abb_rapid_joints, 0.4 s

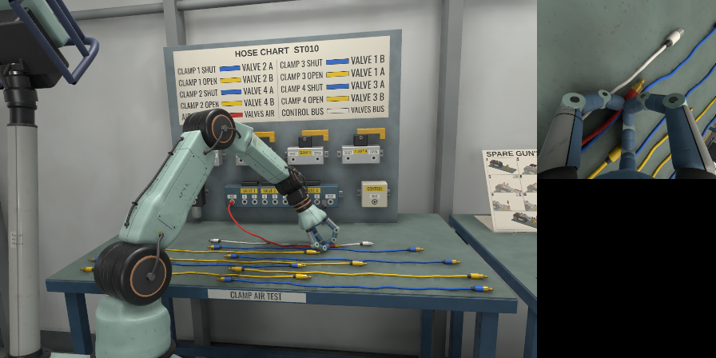R joints 31 28 90 -31 41 144, 443 -400 6, -1 -50 -87, -89 -40 24, 2, tips 0 -12 131, 5 1 126, -6 7 131. Torso joints 151. Base. Camera -706 -402 463, 97 16 -19, 15 -99 -4
MoveAbsJ [31.2,28.3,90.0,-31.0,41.1,144.5], vmax, fine, tool0;
g_MoveTo 1.7;
Set_thumb [0.0,-11.7,130.8];
Set_index [5.4,1.4,125.9];
Set_middle [-5.6,7.4,131.2];
Set_torso [150.9];
Set_base [0.0,0.0,0.0];

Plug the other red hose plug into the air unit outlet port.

MoveAbsJ [31.2,25.6,88.9,-29.3,44.8,141.6], vmax, fine, tool0;
g_MoveTo 0.0;
Set_thumb [0.0,-5.2,128.2];
Set_index [2.3,1.2,126.9];
Set_middle [2.7,-1.8,125.0];
Set_base [0.2,0.0,0.0];
